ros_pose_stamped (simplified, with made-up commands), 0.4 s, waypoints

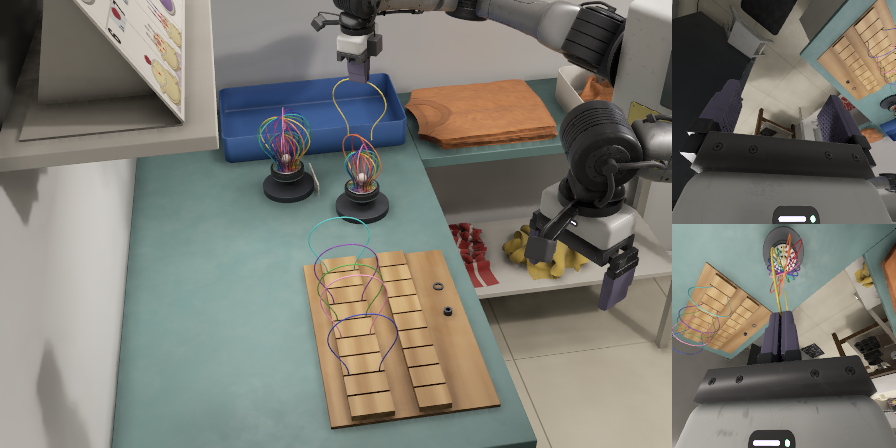R 315 -602 1163, -1 0 -100, -89 -46 1, 1. L 620 212 1327, 0 0 -100, 0 -100 0, 94. Base. Camera 1278 666 1976, -46 -65 -60, -80 59 -3
right_pose: {position: {x: 0.3151, y: -0.6024, z: 1.1627}, orientation: {x: 0.854, y: -0.520, z: -0.003, w: 0.004}}
right_gripper: {position: 0.0013}
left_pose: {position: {x: 0.6199, y: 0.2123, z: 1.3274}, orientation: {x: 1.000, y: 0.000, z: 0.000, w: 0.000}}
left_gripper: {position: 0.0940}
base: {forward: 0.0000, left: 0.0000, turn_left: 0.000}

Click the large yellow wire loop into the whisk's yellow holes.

right_pose: {position: {x: 0.3150, y: -0.6019, z: 1.0792}, orientation: {x: 0.854, y: -0.520, z: -0.005, w: 0.006}}
right_gripper: {position: 0.0003}
left_pose: {position: {x: 0.6198, y: 0.2125, z: 1.3275}, orientation: {x: 1.000, y: 0.000, z: 0.000, w: 0.000}}
